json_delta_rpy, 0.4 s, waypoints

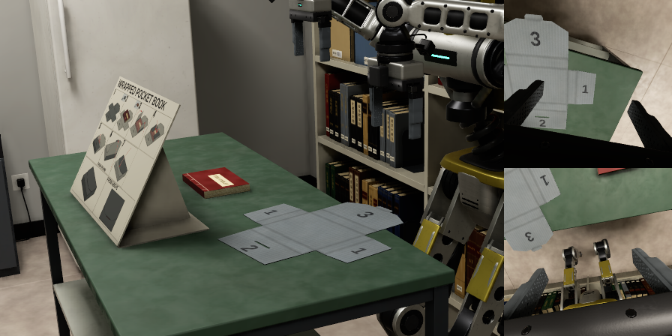R 394 -84 313, 0 0 -100, 0 -100 0, 110. L 426 290 223, 0 0 -100, 0 100 0, 110. Base. Camera 1244 1504 572, -38 -88 -28, -91 41 -5

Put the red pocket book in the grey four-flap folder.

{"right": {"position": {"x": 1.3, "y": -0.3, "z": -0.7}, "rotation": {"roll": 0.0, "pitch": 0.1, "yaw": 0.0}}, "left": {"position": {"x": 1.0, "y": -0.2, "z": -0.6}, "rotation": {"roll": 0.0, "pitch": 0.1, "yaw": 0.0}}, "base": {"forward": 8.0, "left": -0.2, "turn_left": 0.6}}
